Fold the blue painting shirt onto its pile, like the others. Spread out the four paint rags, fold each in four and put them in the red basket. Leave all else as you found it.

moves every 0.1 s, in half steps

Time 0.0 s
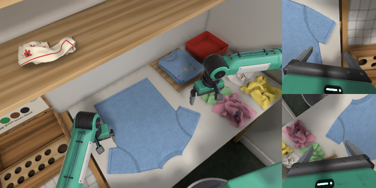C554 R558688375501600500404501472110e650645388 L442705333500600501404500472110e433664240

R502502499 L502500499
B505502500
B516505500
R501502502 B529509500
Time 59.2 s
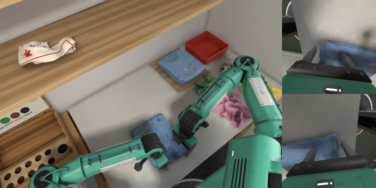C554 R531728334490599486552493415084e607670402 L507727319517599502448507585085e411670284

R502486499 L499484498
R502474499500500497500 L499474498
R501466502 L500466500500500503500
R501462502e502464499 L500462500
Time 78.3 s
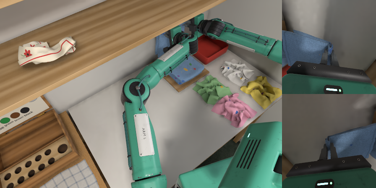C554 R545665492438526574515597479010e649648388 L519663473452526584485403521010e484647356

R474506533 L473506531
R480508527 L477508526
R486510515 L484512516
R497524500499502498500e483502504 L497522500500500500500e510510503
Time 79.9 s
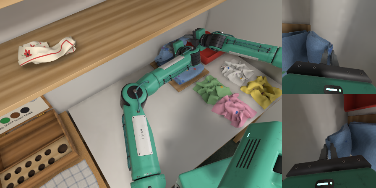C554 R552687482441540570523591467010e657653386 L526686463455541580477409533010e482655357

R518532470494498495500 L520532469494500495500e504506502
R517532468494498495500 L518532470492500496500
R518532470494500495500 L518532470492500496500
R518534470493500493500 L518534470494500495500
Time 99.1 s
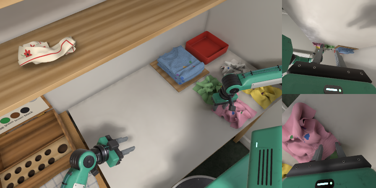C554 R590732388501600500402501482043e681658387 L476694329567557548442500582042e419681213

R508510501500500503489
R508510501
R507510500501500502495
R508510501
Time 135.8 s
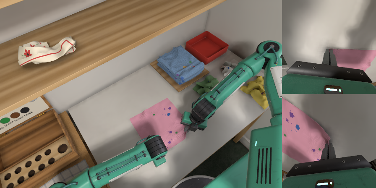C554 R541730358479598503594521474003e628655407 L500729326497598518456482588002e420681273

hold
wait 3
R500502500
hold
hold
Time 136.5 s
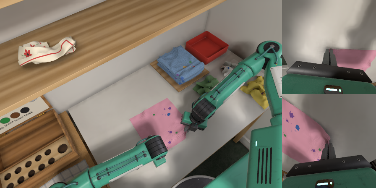C554 R541730358479598502594521474003e628655407 L500729326497598518456482588002e420681273

hold
R505502497498500497510 L502500496497500500510
R508502494498502494513 L503500493496500498514
R511502495499502491500 L506500491492500496500
R513500494497502490513 L506500488489500495513
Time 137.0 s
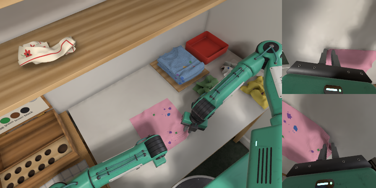C554 R542730357483598502595517473016e627654407 L500729325498599515456486589016e420681273

R514498495496502488500 L506500491488500494500
R512494496496504488506 L504496492488500494506
R509482499496510488500 L504482495489500495500
R507466500496516488500e494468495 L502466499490498497500
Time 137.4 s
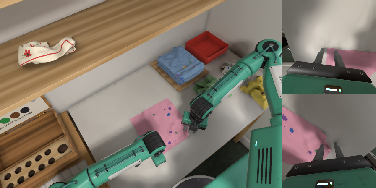C554 R545728357491600499595508468035e625652407 L501727323502600506455495589035e420680274

R505442504496522488500e499454491 L501442502493496497500e501456512
R503428508496526491500e506452488 L499428508494494499500
R497442517498528494500 L492444520496496501500
R490472531499528496500 L483472534497496502500
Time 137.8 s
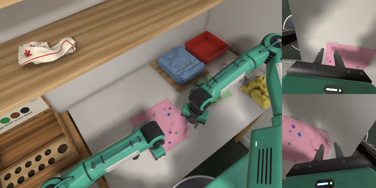C554 R545715359498600498587501452035e626643405 L500714326503600502452500588035e420672277

R477490551500528497500 L468490555498496504500
R469494566503528498500 L459494573
R465496576503530498500e493496500 L453496582500498503500
R463496580502530499500e487496499 L451496586500496503500
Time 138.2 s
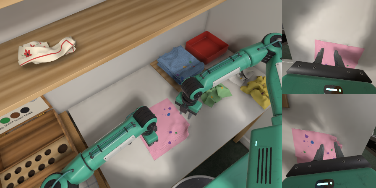C554 R539713372500600499575500434035e625643405 L492712340501600500451500587035e421671280

R465500576502526499500e486500500 L455500581
R466504570502522499500e482506503 L459504578
R469510566503520500500e480508502 L464512574501500502500
R469516564501520502500e480508502 L466518573
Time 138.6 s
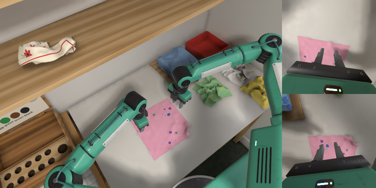C554 R531714388500600500562499422035e622644405 L483713358501600500449501586035e424671286

R472522561501518502500 L470522568
R473522556501516502500 L473522563
R478520542500512500500 L481520550
R485516530502510499500 L488516535
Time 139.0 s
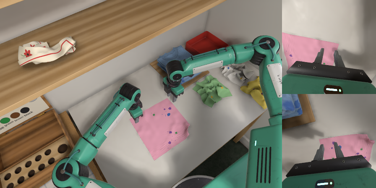C554 R526718400500600499553499415035e618647406 L477717371500600500450501586035e428673293

R493508515 L494510516
hold
R500500497
hold
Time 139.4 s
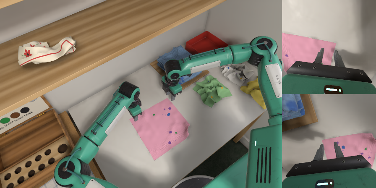C554 R525719402500600500551500414035e617648406 L476718373500600500450500586035e428673294

hold
R499506498 L499506498
R497512500 L499510498
R494518499 L499518498
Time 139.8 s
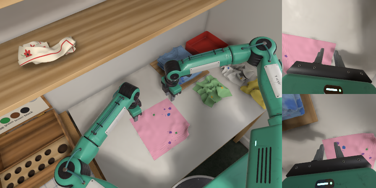C554 R524721403500600500551500414035e616648406 L476719373500600500450500586035e428674294

R493522500 L496524498
R493526500 L496528498
R493528500 L498528497e501504502
R494530499e488508501 L498530497
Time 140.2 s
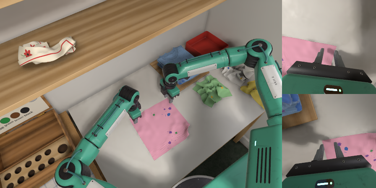C554 R522726403500600500551500414035e614651406 L475725373500600500450500586035e428676293

R499530498 L499528498
R500528497 L500528497
R499526498 L502526499
R500520500 L502520499
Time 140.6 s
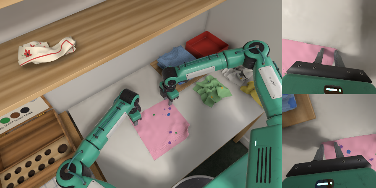C554 R522731403500600500551500414035e613653407 L475730373500600500449500586035e428678293

R502514499 L502514499
L500510497
R502510499
R502510499498500501497 L500510497498500501497
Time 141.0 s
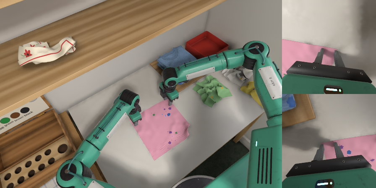C554 R522732403500600500551500414034e612654407 L475731373500600501449500586035e428679292

hold
R502510499500500500500 L502510499500500500497
hold
R502510499500500500495 L500510500500500500497
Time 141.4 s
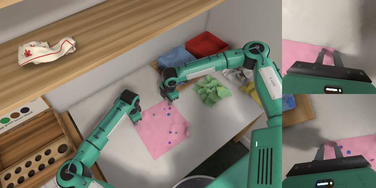C554 R522732403500600500551500414028e613654407 L475731373500600501449499586028e428679293

hold
R502510499500500500495 L500510497500500500495
hold
R502510499500500500494 L499510498500500500495
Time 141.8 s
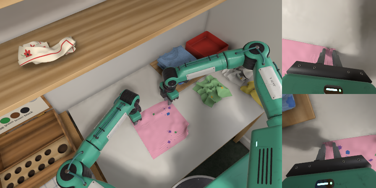C554 R522732403500600500551500414024e613654407 L475731373500600501449499586023e428679292

hold
R502510499500500500494 L500510500498500501494
hold
R502510499500500500495 L500510497500500500495
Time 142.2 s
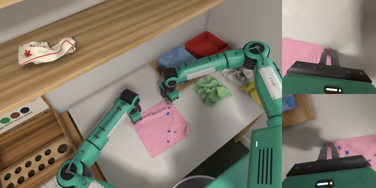C554 R522732403500600500551500414011e613654407 L475731373500600500449500586011e428679293

hold
R502510499500500500496 L500510497500500500497
hold
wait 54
R500502500 L499504498
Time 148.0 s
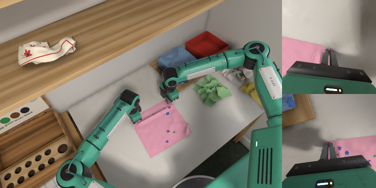C554 R522732403499600500551501414006e613654407 L475731373500600501449499586006e428679293

R500496500 L497498500
R497490502500500500495 L496490501500500500495
R494484502 L493484500
R488486504 L488486504500498500500
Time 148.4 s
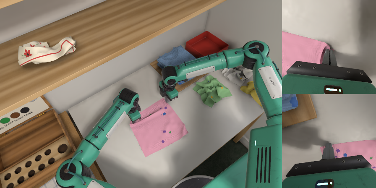C554 R521731403500600500551500414000e612653407 L474730374500600500449500586002e428678292

R486494505500498500500 L486494505
hold
hold
hold
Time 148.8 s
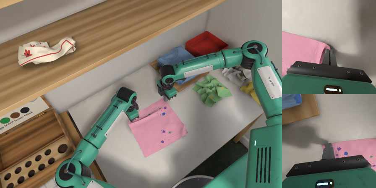C554 R519729404500600500552500414000e611653407 L472728375500600500449500586002e428677292

hold
R498500497500500500510
R495500496500500500516
R492500496500502500500
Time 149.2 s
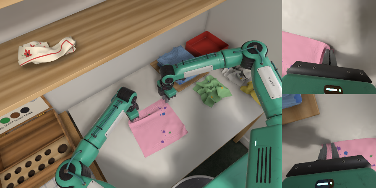C554 R519729404500600500552500414016e610653407 L472728375500600500449500586002e428677292

R491500494500502500512
R491500494500502500500
R491500494500502500510
R495502496500502500500
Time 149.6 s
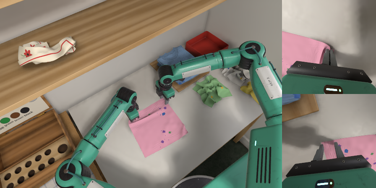C554 R517729403500600500550500413038e608653406 L472728375500600500449500586002e428677292

R498504497500502500500
R500512497
R500518497
R502520499
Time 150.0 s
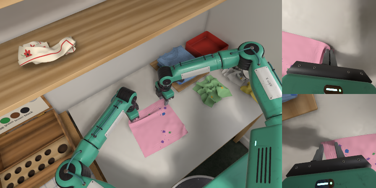C554 R516731403500600500549500413038e607655406 L472728375500600500449500586002e428677292

R502516499
R502510499
hold
hold
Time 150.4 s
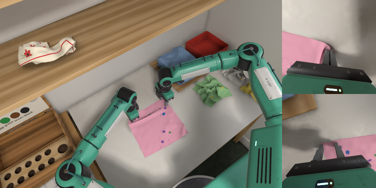C554 R516732403500600500549500413038e607655407 L472728374500600500449500586002e428677292

R502508499500500500495
hold
hold
hold
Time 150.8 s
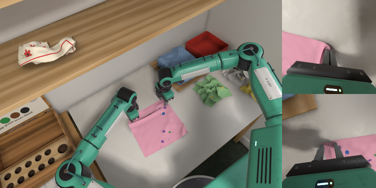C554 R516732403500600500549500413033e607655407 L472728374500600500449500586002e428677292

R502508499500500500495
hold
R502508499500500500497
hold
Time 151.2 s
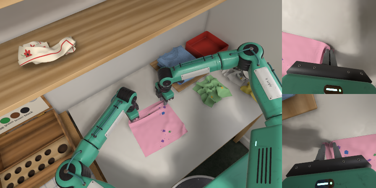C554 R516732403500600500549500413026e607655407 L472728374500600500449500586002e428678292

hold
hold
R502508499500500500497
hold
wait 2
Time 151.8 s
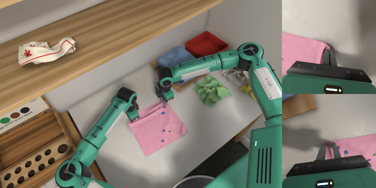C554 R516732403499600500549500413024e607655407 L472728374500600500449500586002e428678292

R502508499502500499495
hold
R503508498500500500497
hold
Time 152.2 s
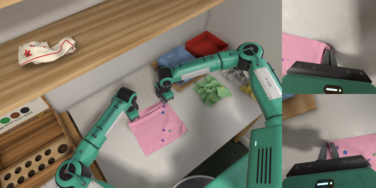C554 R516732403500600500549500413016e607655406 L472728374500600500449500586002e428678292

hold
hold
R502508499500500500496
hold
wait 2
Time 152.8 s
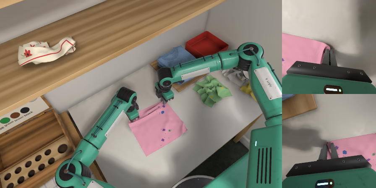C554 R516732403499600500549500413012e607655407 L472728374500600500449500586002e428677292

R502508499499500498494
R502508499499500498494
hold
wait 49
R500500500 L497500500
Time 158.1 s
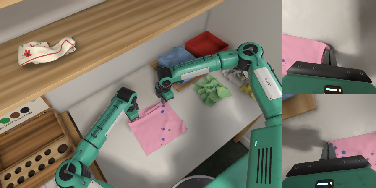C554 R516732403500600500549500413004e607655406 L472728374500600500449500586002e428678292

R497494500500498500500 L493500500
R491486501501498502495 L488500501
R488482501501498502500 L484500502
R484488502500498500500 L480500502
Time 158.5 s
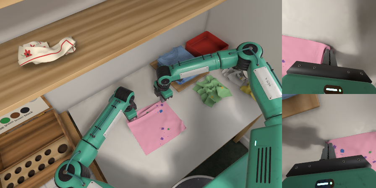C554 R514729403500600500550500414003e606655406 L469728375500600500449500586002e427677292

R478496503502496499500 L475500503
R475500503e467498494 L472502502
R474500501500498500500e468494493 L474502501500498500500
R478500501e472502495 L478500501
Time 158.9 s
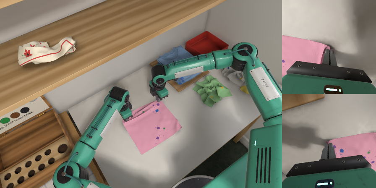C554 R509729404500600500552500414003e601654405 L464728376500600500448500586002e427677290

R484502502e480504497 L484500502
R491502501
L499502498
hold
hold
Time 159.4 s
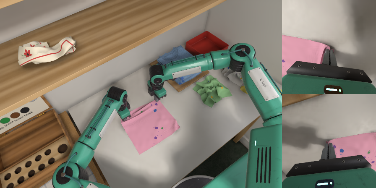C554 R506729404500600500552500415003e598654405 L462728376500600500448500585002e426677290

hold
hold
hold
R504500499
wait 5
R504496495501500502500 L504496495501500502500
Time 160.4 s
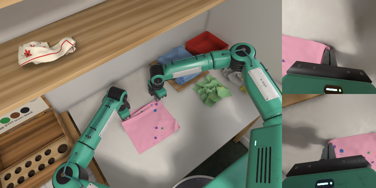C554 R507729404500600500552500415003e598654405 L462728376500600500448500585002e426677290

R506490488504500502500 L507490490502500503500
R512482482507500503500 L512480482505500504500
R515476477508500504500 L514476478508500504500
R518472473508500504500 L516474474509502506500
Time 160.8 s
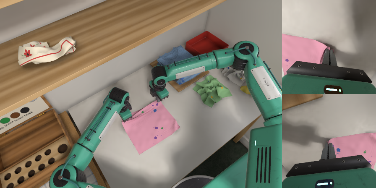C554 R509725401498600504552505415003e602651405 L464724373498600504448496585002e425675287

R519472472509500506500 L516472471509502506500
R518472470509502506500 L518472470509500506500
R520472469510500507500 L518472470512500506500
R520470469512500506500e521468495 L520472469512500506500
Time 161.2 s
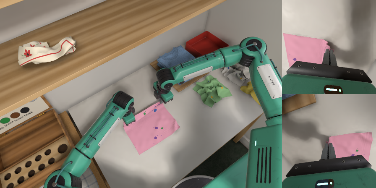C554 R512719395493599511551513415003e607646405 L467718367493599512449487585002e422673282

R520472469512500506500e518468495 L520470469510500507500
R520476466512500506500e515472494 L520474469510500507500
R521480468512500506500 L520480469513500508500
R521490468512500506500 L521490468513500508500
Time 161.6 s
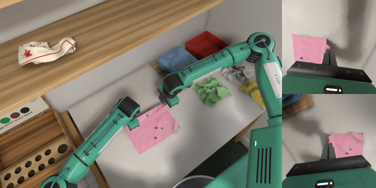C554 R516714389489598519550522416003e610640404 L471713361489598519450478584002e420671277

R520498466513500508500e506494498 L521498468512500506500e493492483
R520510466513500508500e506490498 L520508466512500506500
R522516465511500509500 L520516466513500508500
R522522465512500506500 L520524466513500508500
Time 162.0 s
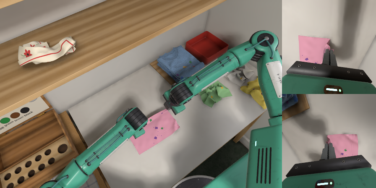C554 R520714381482594529548534419003e612638403 L475714353483594529452466581002e419671273

R521526468512500506500 L521526468510500507500
R520528469512500506500 L520526469510500507500
R519528472509500506500 L519528472509500506500
R519532472505500504500 L518530473508500504500
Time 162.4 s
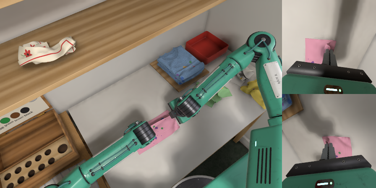C554 R525720375478590537547543422003e610640403 L479719347478590537453457577002e418674270

R518534473505500504500 L518534473
R515534477 L514536475502500503500
R512534479504500502500e481510501 L512532479504500502500
R508528484 L510526483
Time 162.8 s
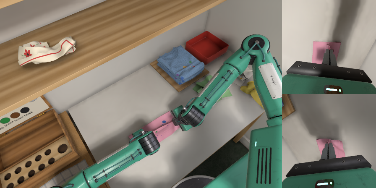C554 R528727370476589539546546424003e606643404 L482726342476589539454454576002e418679269

R506520488503500500500 L506520488501500502500
R505512494 L505512494
hold
hold
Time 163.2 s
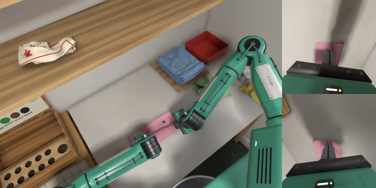C554 R528729368476588540546547424003e604645404 L483728341476588540454453576002e418680269

hold
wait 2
R502500499497500500500 L498502504499500498500
R500500500493500497500 L495500506495500496500
R501502502491500494500 L493500510489500495500
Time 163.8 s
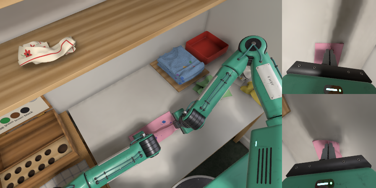C554 R528729369477590538546545423003e605645404 L483728342477589538454455577002e418680269

R501502502487500492510 L493500510485500493511
R503502498483500490500 L496500505482500488500
R504500495479500488520 L500502497481500487517
R503500493479500488500 L503502493481500487500
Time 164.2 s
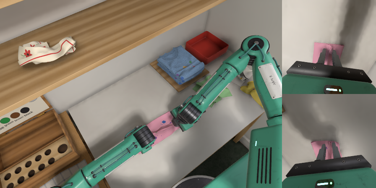C554 R528729368484595527549531419024e608645405 L481728343484595527451469582024e418679269

R504500495480500489506 L504502495482500488506
R505502497484500492500 L504502495484500492500
R503502498490500493500 L503502498489500495500
R500502497495500496500 L503500498495500496500e501490504
